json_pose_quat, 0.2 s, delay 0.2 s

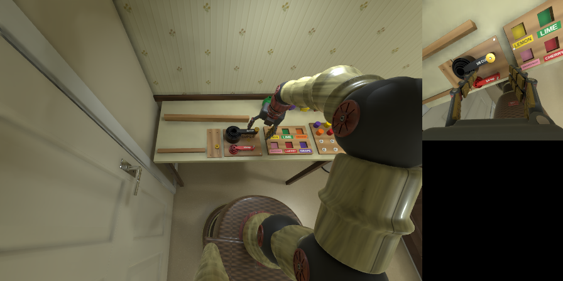R 492 4 138, 2 12 -99, -30 -95 -12, 83. Camera 41 197 867, 46 4 -89, 10 -100 0
{"arm": {"position": [0.492, 0.004, 0.138], "rotation": [0.061, -0.986, 0.154, -0.002], "gripper": 0.083}}

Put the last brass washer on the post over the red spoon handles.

{"arm": {"position": [0.490, 0.004, 0.136], "rotation": [0.061, -0.989, 0.135, -0.004]}}
